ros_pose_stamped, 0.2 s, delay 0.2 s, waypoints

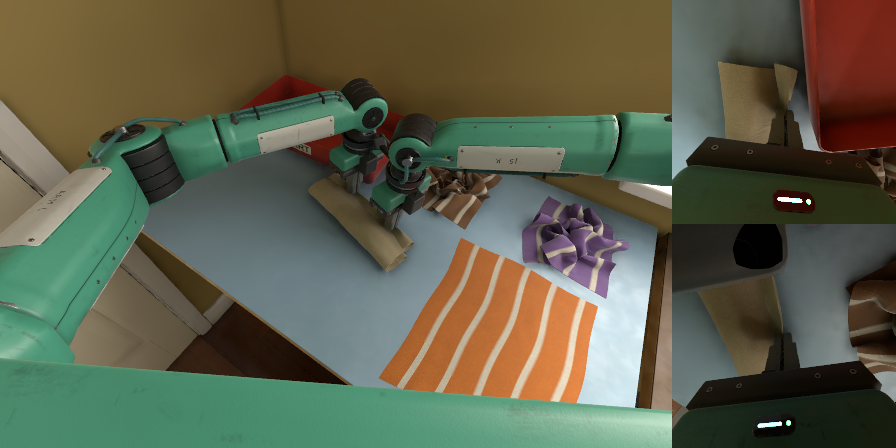R 541 -84 19, -2 3 -100, 67 -74 -4, 2. L 634 1 19, -3 3 -100, 67 -75 -4, 2. Base. Head 4 54. Camera 129 5 573, 58 4 -81, 7 -100 0
right_pose: {position: {x: 0.5410, y: -0.0836, z: 0.0187}, orientation: {x: -0.934, y: -0.357, z: 0.005, w: 0.018}}
right_gripper: {position: 0.0022}
left_pose: {position: {x: 0.6338, y: 0.0007, z: 0.0192}, orientation: {x: -0.934, y: -0.356, z: 0.007, w: 0.020}}
left_gripper: {position: 0.0021}
base: {forward: 0.0000, left: 0.0000, turn_left: 0.000}
head: {pan: 0.071, tilt: 0.942}

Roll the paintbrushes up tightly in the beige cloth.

right_pose: {position: {x: 0.5410, y: -0.0833, z: 0.0186}, orientation: {x: -0.934, y: -0.357, z: 0.005, w: 0.017}}
right_gripper: {position: 0.0121}
left_pose: {position: {x: 0.6339, y: 0.0008, z: 0.0191}, orientation: {x: -0.934, y: -0.356, z: 0.007, w: 0.020}}
left_gripper: {position: 0.0121}
base: {forward: -0.0003, left: -0.0001, turn_left: -0.001}
